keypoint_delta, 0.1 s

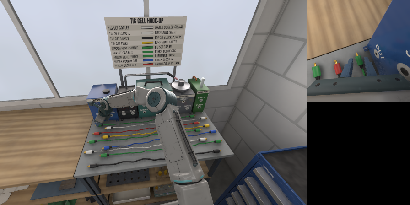R -362 610 599, -51 85 16, 15 -9 98, 31. Base. Head -11 37. Camera 653, 0 60 80, 100 0 0

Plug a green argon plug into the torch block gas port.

R499511505500500498493496499 B500500500
